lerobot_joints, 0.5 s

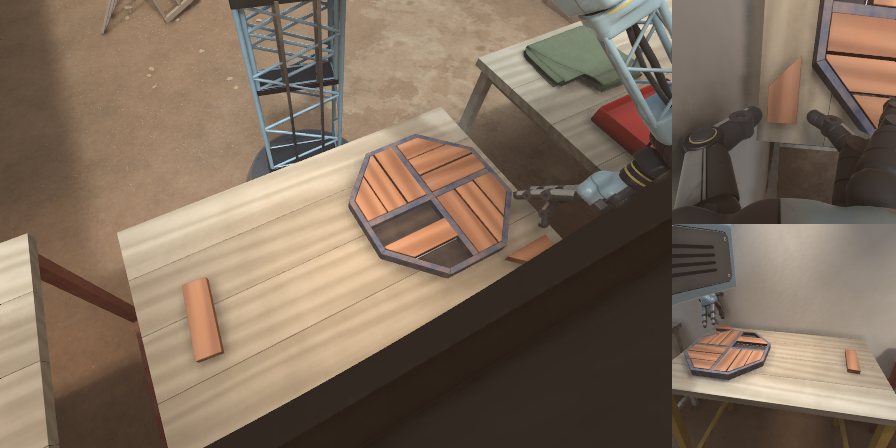R joints -30 89 30 45 125 -66 48, 747 484 882, 10 -32 -94, -96 -29 0, 61, tips 0 -42 176, 30 125 157, 0 42 178, -30 124 157. Torso joints 789. Base. Camera 983 -105 1586, -47 12 -88, 22 97 1
{"j1.pos": -30.0, "j2.pos": 89.4, "j3.pos": 29.6, "j4.pos": 45.2, "j5.pos": 124.7, "j6.pos": -66.1, "j7.pos": 47.9, "grip.pos": 40, "thumb_x.pos": 0.0, "thumb_y.pos": -42.4, "thumb_z.pos": 175.8, "index_x.pos": 30.3, "index_y.pos": 124.5, "index_z.pos": 156.9, "middle_x.pos": 0.0, "middle_y.pos": 42.3, "middle_z.pos": 177.6, "ring_x.pos": -30.3, "ring_y.pos": 124.4, "ring_z.pos": 157.4, "t1.pos": 788.5, "forward.pos": 0.0, "left.pos": 0.0, "turn_left.pos": 0.0}

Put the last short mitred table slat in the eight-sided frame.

{"j1.pos": -30.8, "j2.pos": 94.6, "j3.pos": 30.8, "j4.pos": 35.8, "j5.pos": 126.0, "j6.pos": -70.5, "j7.pos": 42.3, "grip.pos": 45, "thumb_x.pos": 0.0, "thumb_y.pos": -49.5, "thumb_z.pos": 175.9, "index_x.pos": 30.3, "index_y.pos": 124.3, "index_z.pos": 157.1, "middle_x.pos": 0.0, "middle_y.pos": 42.6, "middle_z.pos": 177.6, "ring_x.pos": -30.3, "ring_y.pos": 123.6, "ring_z.pos": 158.0, "t1.pos": 788.3, "forward.pos": -0.1, "left.pos": 0.0, "turn_left.pos": 0.0}
